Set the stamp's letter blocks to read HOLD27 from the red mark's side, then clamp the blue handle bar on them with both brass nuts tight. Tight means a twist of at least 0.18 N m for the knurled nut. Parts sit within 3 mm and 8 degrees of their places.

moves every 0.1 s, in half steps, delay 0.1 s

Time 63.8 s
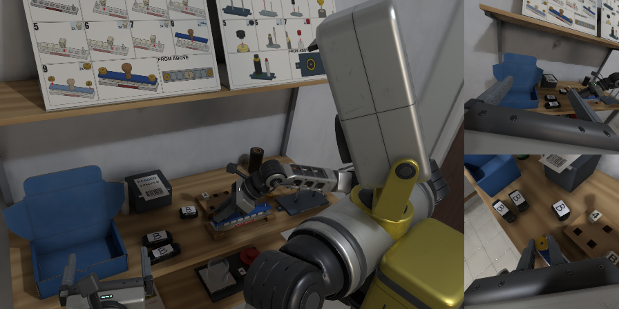C531 R505678450435576501501500600024e610650466 L457629364474507596597504526110e525671298

hold
R500502500500500500512
hold
hold
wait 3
R501478506500502500508
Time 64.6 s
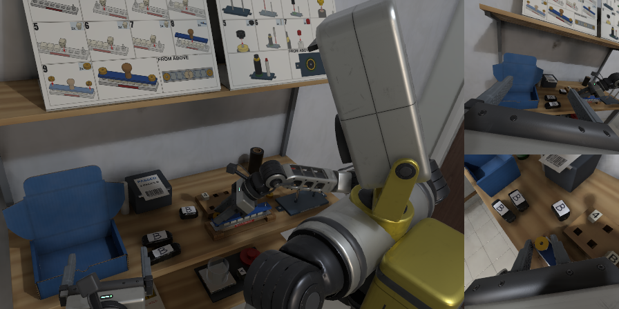C531 R505679450435576501501500600036e610651466 L457629364474507596597504526110e525671298

R504458519499506497500
R508460556497518493500
R519476590495530489500
R545492601493536488500
R571504594493536488500
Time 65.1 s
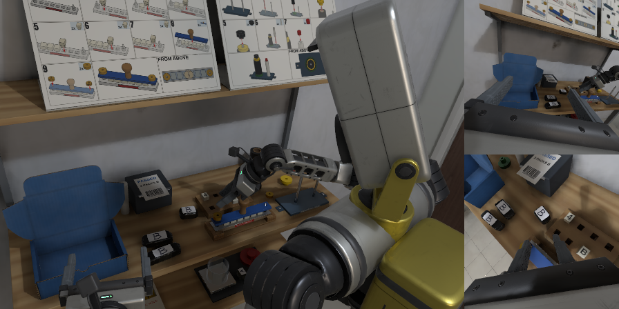C531 R508671464440580508517502599044e609646469 L457629364474507596597504526110e525671298

R584512583495536487500
R583516573495538487500
R578520563495538487500
R576522559495538487500
R576522556495536487500
